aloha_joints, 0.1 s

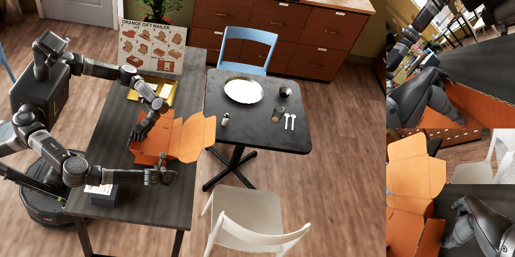R joints 97 37 -99 53 132 -52 22, 673 -183 43, -28 73 -63, 93 5 -36, 58, tips 12 -3 124, 15 96 125, 6 43 74, -10 41 66, -21 39 60. L joints 83 17 -73 66 121 -83 -82, 497 -20 28, -11 -22 -97, 57 78 -24, 76, tips 15 15 122, 15 -107 123, 6 -43 74, -10 -40 66, -22 -39 59. Torso joints 174. Base. Camera 738 -1106 1385, 2 67 -74, 99 11 13
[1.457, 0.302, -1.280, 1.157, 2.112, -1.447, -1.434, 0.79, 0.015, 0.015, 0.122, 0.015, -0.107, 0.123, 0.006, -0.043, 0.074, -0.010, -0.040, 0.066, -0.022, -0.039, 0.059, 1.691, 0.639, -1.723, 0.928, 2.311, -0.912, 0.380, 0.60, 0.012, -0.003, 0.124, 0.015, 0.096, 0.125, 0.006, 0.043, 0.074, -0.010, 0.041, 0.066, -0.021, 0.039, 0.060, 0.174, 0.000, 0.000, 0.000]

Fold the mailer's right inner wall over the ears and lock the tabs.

[1.392, 0.336, -1.231, 1.156, 2.157, -1.383, -1.421, 0.63, 0.017, 0.010, 0.124, 0.015, -0.106, 0.123, 0.006, -0.044, 0.075, -0.010, -0.040, 0.066, -0.022, -0.039, 0.059, 1.660, 0.494, -1.673, 0.658, 2.414, -1.124, 0.427, 0.58, 0.018, -0.001, 0.125, 0.015, 0.096, 0.125, 0.006, 0.043, 0.074, -0.010, 0.041, 0.065, -0.021, 0.039, 0.060, 0.173, 0.000, 0.000, 0.000]
